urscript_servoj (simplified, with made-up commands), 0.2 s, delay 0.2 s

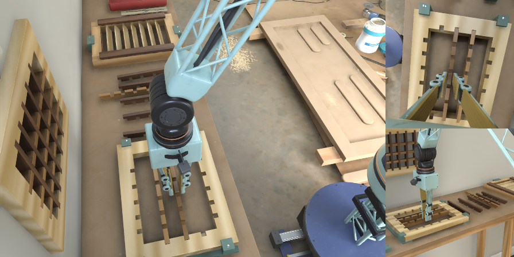R joints 5 49 103 0 28 85, 809 -64 40, 0 0 -100, 100 1 0, 20. Torso joints 151. Camera 861 376 825, -14 -62 -77, -98 21 1
servoj([0.0800, 0.8542, 1.7978, -0.0086, 0.4868, 1.4905])
rq_move(226)
set_torso([0.151])

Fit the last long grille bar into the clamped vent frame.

servoj([0.0817, 0.8368, 1.7964, -0.0070, 0.5053, 1.4915])
rq_move(227)
